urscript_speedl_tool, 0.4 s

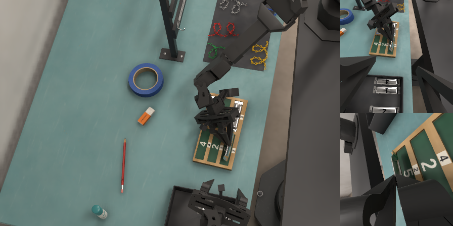R 28 1431 463, 36 64 -68, -72 65 22, 2. L 11 1290 291, 16 71 68, 93 13 -35, 66. Camera 2296, -10 93 36, 99 10 0

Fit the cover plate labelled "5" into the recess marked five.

speedl(in_tool([0.001, 0.002, 0.006, 0.00, 0.00, 0.00]), a=5) # right
rq_move(255) # right
speedl(in_tool([0.000, 0.000, 0.000, 0.00, 0.00, 0.00]), a=5) # left
rq_move(0) # left
